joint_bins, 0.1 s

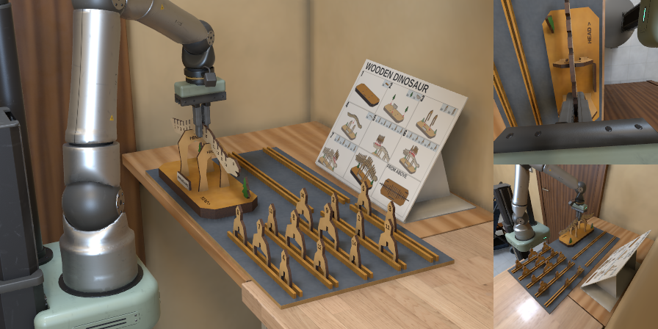R joints -57 11 -19 108 4 62 126, 377 281 161, 0 0 -100, -100 0 0, 6. Torso joints 514. Base. Camera -283 -1441 750, 38 86 -34, 91 -42 -3

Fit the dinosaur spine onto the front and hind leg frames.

128 129 128 129 128 126 128 0 128 128 128 128
